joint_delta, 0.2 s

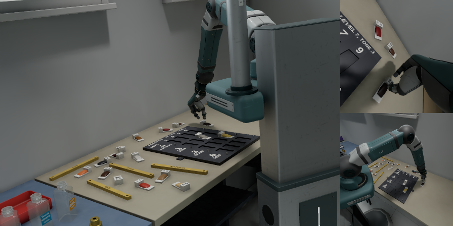R joints 1 63 89 -6 -31, 681 -11 45, 2 -31 -95, 91 40 -11, 13, tips 15 27 124, 15 67 126, 6 43 74. Torso joints 799. Base. Camera -1019 707 582, 92 -30 -26, -34 -93 -11

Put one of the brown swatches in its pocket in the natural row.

R501501501494499499t500499500i500500500m500500500 B500500500
